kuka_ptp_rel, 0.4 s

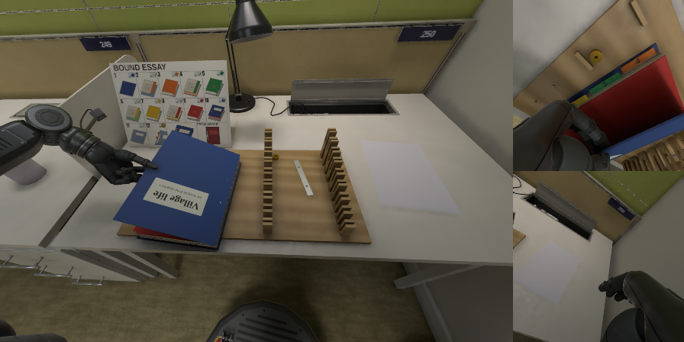R joints 36 105 18 98 105 -93 12, 369 -478 385, 0 0 -100, 100 0 0, 96, tips 15 -12 123, 21 106 124, 4 106 125, -13 107 122, -28 104 102. L joints 103 88 -97 92 134 -83 99, 419 375 131, 11 -98 -16, 13 -14 98, 0, tips 15 -38 124, 23 -50 125, 7 -52 124, -10 -43 56, -22 -41 51. Torso joints 173. Base. Head 13 40. Camera 162 19 499, 62 17 -76, 22 -98 -4

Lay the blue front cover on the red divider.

L: PTP_REL {A1 -0.92, A2 -1.21, A3 -0.27, A4 -1.37, A5 -2.39, A6 -0.93, A7 -1.33}
